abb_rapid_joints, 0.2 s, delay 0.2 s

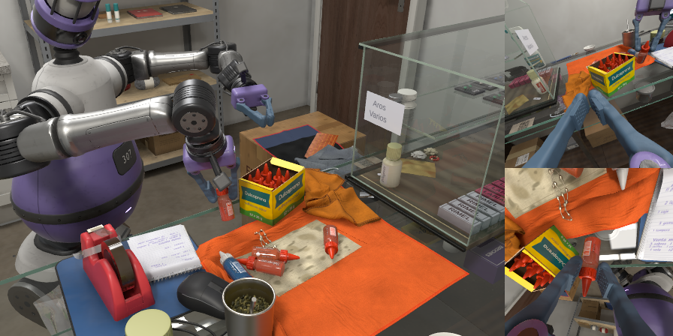R joints 119 51 -107 64 -58 94 89, 573 -384 85, 8 34 -94, -95 -25 -17, 21. L joints 93 22 -84 93 -129 26 43, 599 -98 114, 57 -79 -21, -81 -58 0, 2. Torso joints 114. Camera 806 -1128 564, -20 85 -48, 97 22 -1
T_ROB_R: MoveAbsJ [119.2,50.7,-107.4,64.2,-57.5,93.6,89.0], vmax, fine, tool0;
T_ROB_R: g_MoveTo 21.4;
T_ROB_L: MoveAbsJ [92.9,21.7,-83.9,93.4,-129.4,26.0,43.2], vmax, fine, tool0;
T_ROB_L: g_MoveTo 2.1;
Set_torso [113.6];

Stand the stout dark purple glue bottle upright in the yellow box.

T_ROB_R: MoveAbsJ [113.9,49.1,-106.4,53.9,-45.8,96.3,92.8], vmax, fine, tool0;
T_ROB_R: g_MoveTo 11.7;
T_ROB_L: MoveAbsJ [92.5,21.8,-83.9,93.5,-129.8,25.9,43.3], vmax, fine, tool0;
T_ROB_L: g_MoveTo 6.0;
Set_torso [115.9];
